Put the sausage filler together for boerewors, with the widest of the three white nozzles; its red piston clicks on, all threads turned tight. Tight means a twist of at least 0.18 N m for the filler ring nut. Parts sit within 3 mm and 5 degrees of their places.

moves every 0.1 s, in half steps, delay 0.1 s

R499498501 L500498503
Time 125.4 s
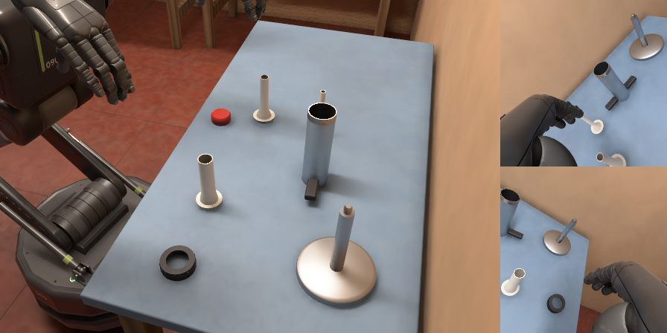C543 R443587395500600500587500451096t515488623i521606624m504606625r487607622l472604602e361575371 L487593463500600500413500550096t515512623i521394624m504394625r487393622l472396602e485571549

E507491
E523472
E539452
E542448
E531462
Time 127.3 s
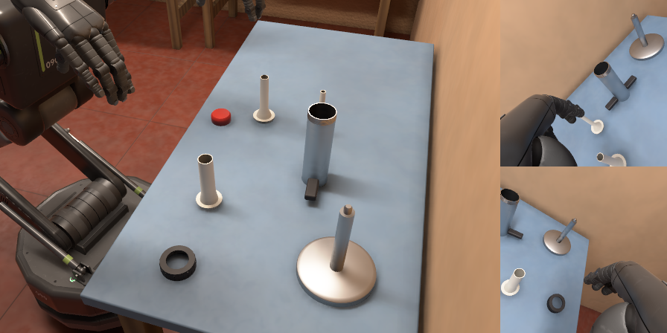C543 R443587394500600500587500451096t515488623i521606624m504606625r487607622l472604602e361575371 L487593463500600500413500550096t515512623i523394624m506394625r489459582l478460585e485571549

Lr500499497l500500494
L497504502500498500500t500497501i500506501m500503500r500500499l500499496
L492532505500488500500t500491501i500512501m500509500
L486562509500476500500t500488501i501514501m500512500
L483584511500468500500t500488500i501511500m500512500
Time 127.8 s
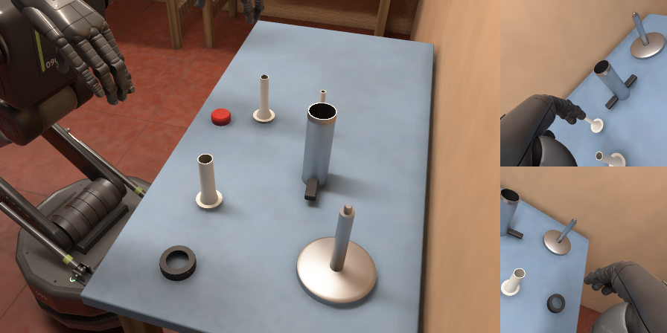C543 R443587394500600500587500451096t515488623i521606624m504606625r487607622l472604602e361575371 L486596464500600500412500547094t515508624i523402625m506398625r490460567l478461561e485571548

L482592509500466500500t500494500i500504500m500505500
L480596510500464500500t500495500i500502500m500505500e508514479
L482594509499464498500t500492500i500503500r500500499l501500499e499496477
R498496504 L482594509499464498500t501477499i499511500m500511499r500500497l501500498e502502470
L482594509500464500500t500495500i500502500m500503500r500500499l501500500e500502460
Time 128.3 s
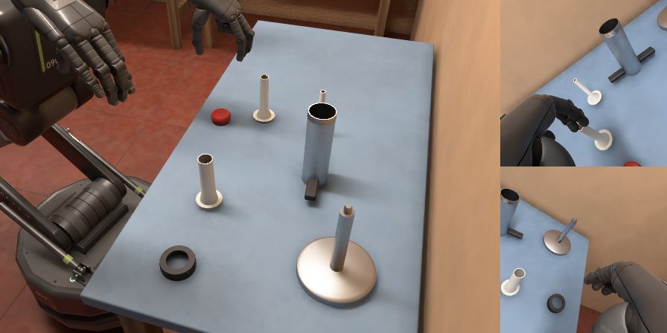C543 R443587394500600500587500451096t515488623i521606624m504606625r487607622l472604602e361575371 L482620466500600500402500518068t515494624i524412626m506410625r490460566l479461560e487575544

L484598508501464502500t499507500i500497500m500499500r500500501e501506452
L488590507500466500500t499512500e501514450
L493572507500472500500i500497500e508528460
L494552506500478500500e507524470
L496528505
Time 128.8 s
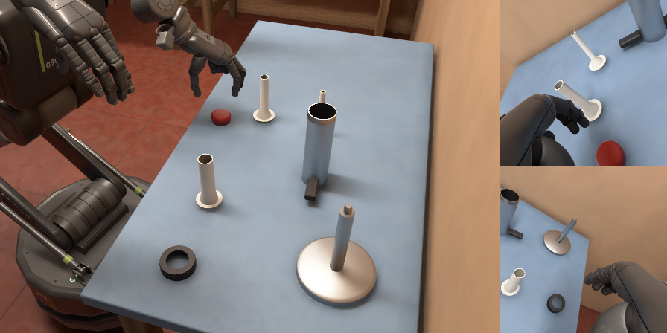C543 R443587394500600500587500451096t515488623i521606624m504606625r487607622l472604602e361575371 L479644467500600500401500488066t515494624i524413626m506412625r490460566l479461560e488578533

hold
hold
hold
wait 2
L499496503
hold
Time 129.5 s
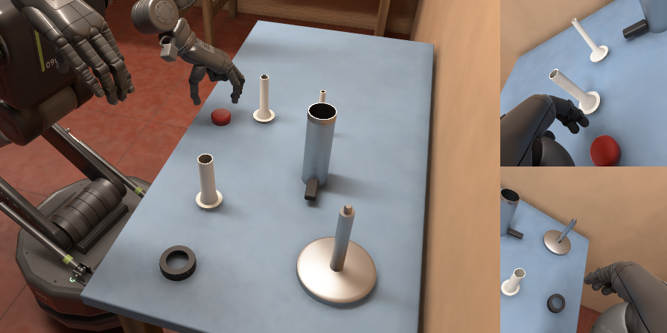C543 R443587395500600500587500451096t515488623i521606624m504606625r487607622l472604602e361575371 L478648468500600500401500483067t515494624i524412626m506412625r490460566l479461560e488580531

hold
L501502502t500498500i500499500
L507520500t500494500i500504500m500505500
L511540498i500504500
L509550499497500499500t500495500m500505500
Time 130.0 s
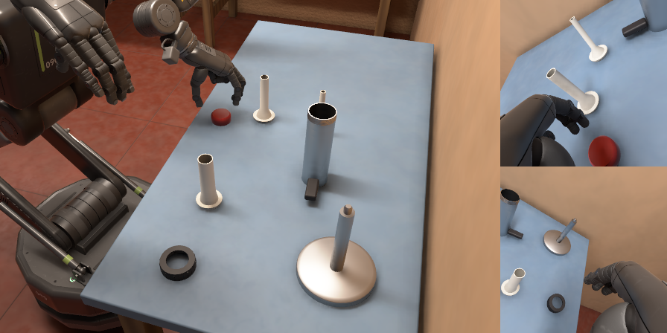C543 R443587395500600500587500451096t515488623i521606624m504606625r487607622l472604602e361575371 L480652467500600500401500483059t515489624i524415626m506416625r490460566l479461560e489582530

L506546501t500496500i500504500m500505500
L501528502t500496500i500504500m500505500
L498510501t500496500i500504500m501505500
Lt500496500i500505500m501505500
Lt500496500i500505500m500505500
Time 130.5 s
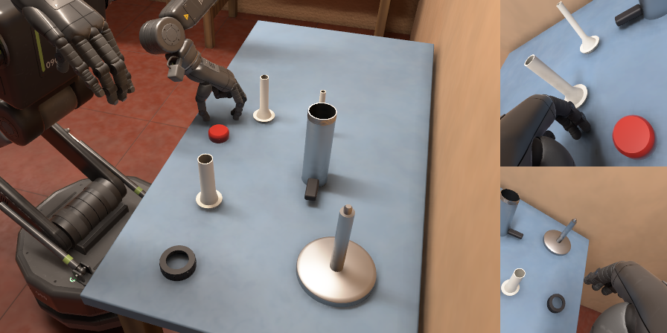C543 R443587395500600500587500451096t515488623i521606624m504606625r487607622l472604602e361575371 L480659467500600499402500483048t515484624i524420626m506423625r490460566l479461560e490586529

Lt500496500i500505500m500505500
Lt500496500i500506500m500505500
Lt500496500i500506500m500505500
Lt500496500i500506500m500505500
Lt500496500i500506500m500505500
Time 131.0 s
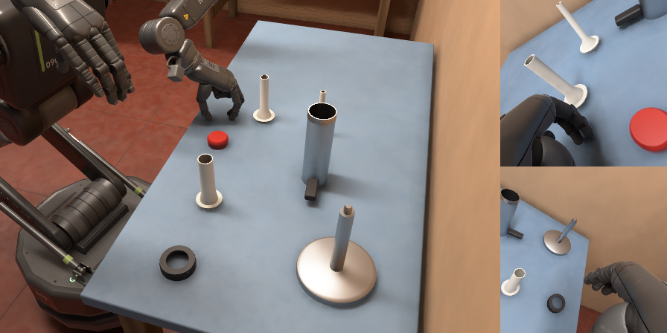C543 R443587395500600500587500451096t515488623i521606624m504606625r487607622l472604602e361575371 L480659467500600499401500483033t515478624i524429626m506431625r490460566l479461560e490586529

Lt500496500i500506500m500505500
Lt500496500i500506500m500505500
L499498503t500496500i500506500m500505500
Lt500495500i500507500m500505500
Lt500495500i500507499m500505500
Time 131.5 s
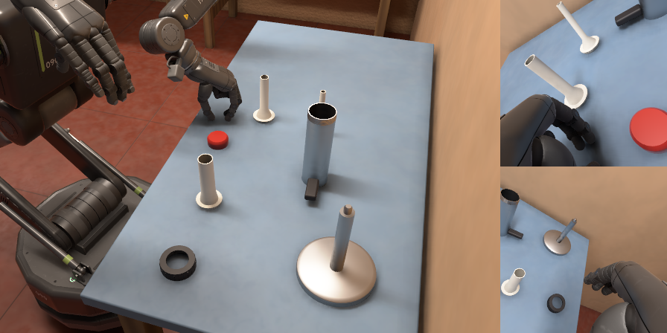C543 R443587395500600500587500451096t515488623i521606624m504606625r487607622l472604602e361575371 L480659467500600499402500483017t515472624i524440626m506440625r490460566l479461560e490586529

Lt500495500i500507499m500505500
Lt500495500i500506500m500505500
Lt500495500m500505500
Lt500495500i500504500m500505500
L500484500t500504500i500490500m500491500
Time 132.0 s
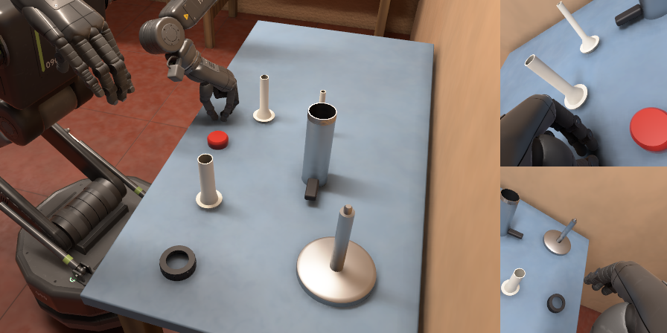C543 R443587395500600500587500451096t515488623i521606624m504606625r487607622l472604602e361575371 L480659467500600499402500483002t515465624i524448626m506447625r490460566l479461560e490586529

L500460496500504500500t500511500i501481501m500484500
L499448479500512500500t500516500i501479500m500480500e491470501
L496456456500524500500t500518500i500481499m500482500e488472484
L496468434500532500500t500518500i499483499m500482500
L496480427502534499500t500515500i499486500m500486500
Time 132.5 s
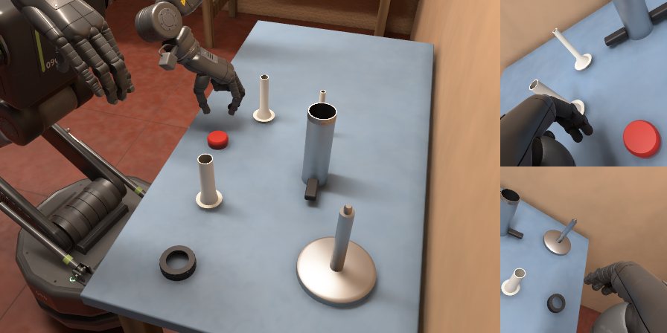C543 R443587395500600500587500451096t515488623i521606624m504606625r487607622l472604602e361575371 L480649458500600500400500498049t515485625i524421626m507421626r490460566l479461560e488581527

L496492434500530500500
L497506450500524500500
L498510471499516498500
L498506489499508498500
hold
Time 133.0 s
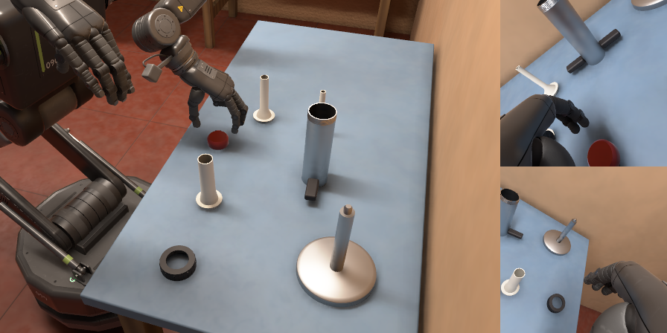C543 R443587394500600500587500451096t515488623i521606624m504606625r487607622l472604602e361575371 L480650446501600501401500516067t515494625i524413626m507413625r490460566l479461560e487582521

L500498504498500501500
hold
hold
L499516503t500496500i500502500m500505500
L498534504e503514493
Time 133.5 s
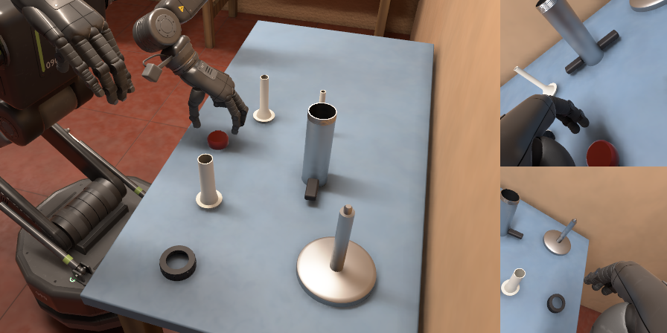C543 R443587395500600500587500451096t515488623i521606624m504606625r487607622l472604602e361575371 L480650447500600500401500516067t515494625i524413626m507413625r490460566l479461560e487583521

L498542504t500496500i500502500m500505500
L498536501t500496500i500502500m500505500
L499522503t500496500i500503500m500505500
Lt500496500m500505500
L499498503t500496500i500503500m500505500
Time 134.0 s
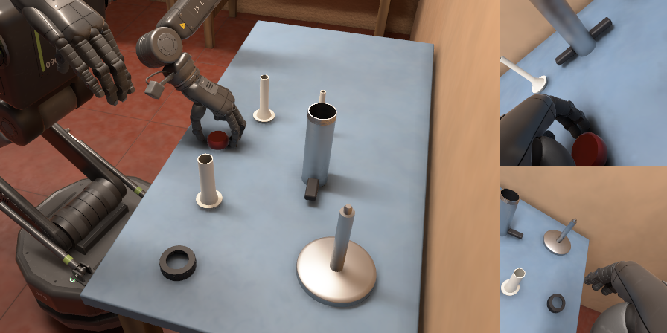C543 R443587394500600500587500451096t515488623i521606624m504606625r487607622l472604602e361575371 L480659447500600500401500517054t516488625i524416626m507421626r490460566l479461560e488587519

Lt499496500i500503500m500505500
Lt499496500i500504500m500505500
Lt500496500i500505500m500506500
Lt500500499i500506500m500501500
Li500506499
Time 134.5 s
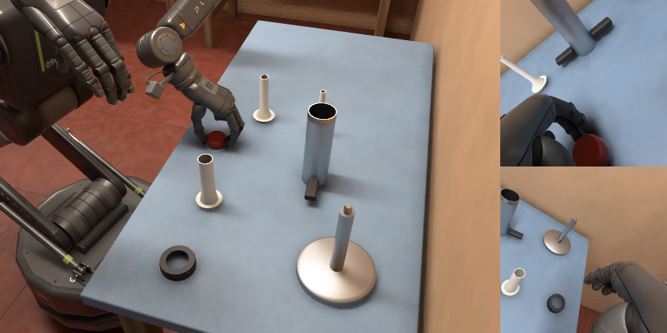C543 R443587395500600500587500451096t515488623i521606624m504606625r487607622l472604602e361575371 L480658447500600500401500516043t515484625i524423626m507428626r490460566l479461560e488587519

Li500507499
Li500506499
hold
Lt500495500i500499500m500503499
Lt501490500i500501500m500505499r500500498l500500498
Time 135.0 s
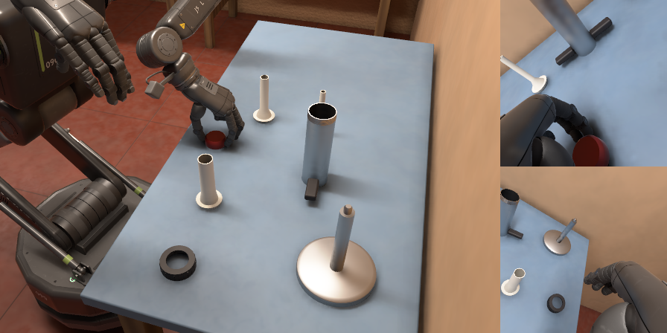C543 R443587395500600500587500451096t515488623i521606624m504606625r487607622l472604602e361575371 L480659447500600500401500516042t515485624i524429625m507427626r490460566l479461560e488587519

Lt501487499i499504499m500506498r500500497
Lr500500497l501500497
Lt500492499r500500497
Lr500500497l501500498
Lm500505499r500500497l500500498
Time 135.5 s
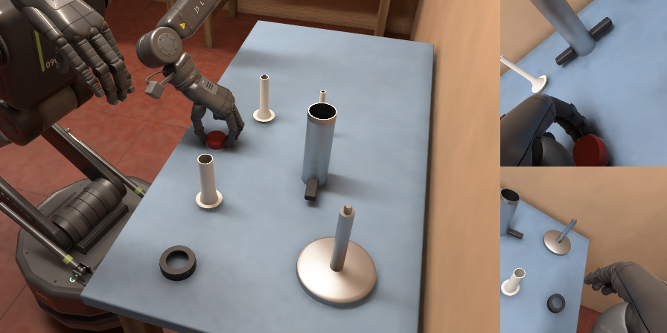C543 R443587395500600500587500451096t515488623i521606624m504606625r487607622l472604602e361575371 L480658447500600500401500516039t515483624i523429625m507429625r490460562l479460556e488587519

Lr500500497l500500498
hold
Lr500499498l500499498
L499492503
L499466503
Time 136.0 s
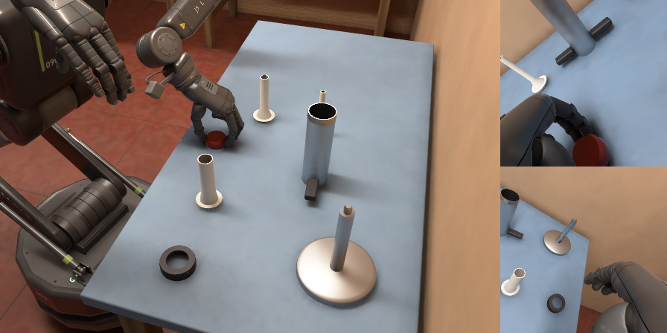C543 R443587395500600500587500451096t515488623i521606624m504606625r487607622l472604602e361575371 L480658447500600500401500516039t515483624i523429625m507429625r490460559l479460553e488587519

L499436503r500499498l500499498
L499412503e488452515
L498404501e486448519
L498412501i500504500r499498499e487456517
L499432503
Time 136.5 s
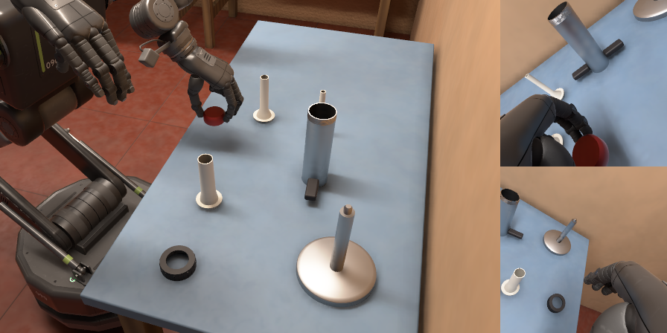C543 R443587395500600500587500451096t515488623i521606624m504606625r487607622l472604602e361575371 L479640447500600500401500517039t515483624i523429625m507429625r490459557l478459551e486578522

L499462503
hold
hold
hold
hold
B507500495
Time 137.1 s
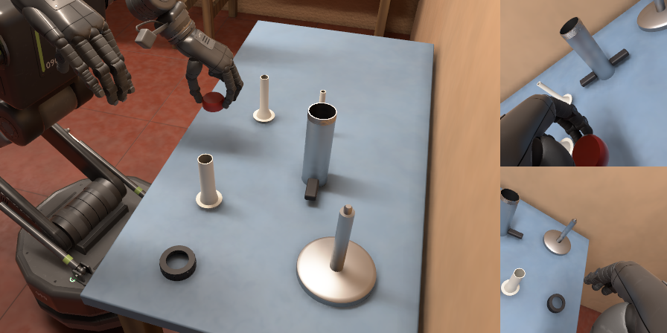C543 R443587394500600500587500451096t515488623i521606624m504606625r487607622l472604602e361575371 L480634447500600500401500516039t515483624i524429626m507429625r490457556l478459551e485574524

B518501486
B531501475
B542501467
B550501461
B556502457
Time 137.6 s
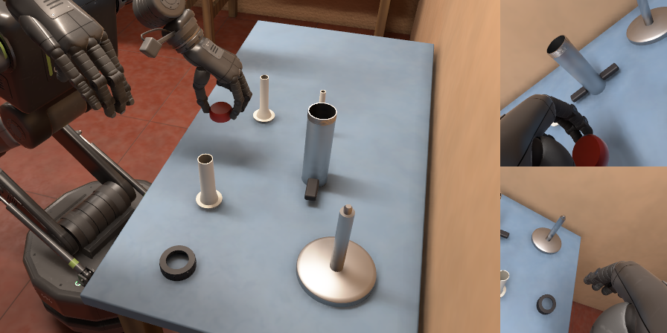C543 R445587385500600500584500445096t515488623i521606624m504606625r487607622l472604602e363575366 L485633435500600500403500523039t515483624i524429626m507429625r490457556l478459551e496574511

B556502456
B554501458
B550501461
B542501467
B530501476
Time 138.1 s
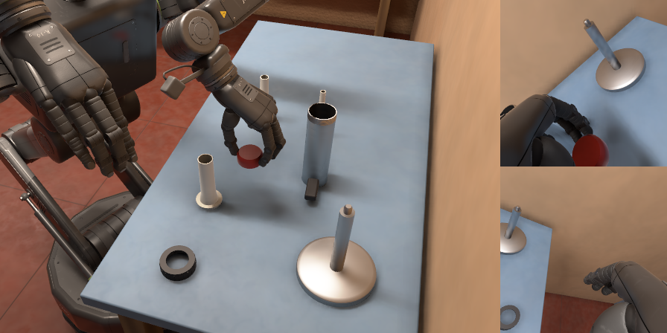C543 R452587360500600500574500433096t515488623i521606624m504606625r487607622l472604602e367575354 L499634403500600500407500537039t515483624i524429626m507429625r490457556l478459551e520574477

B517500486
hold
hold
hold
hold
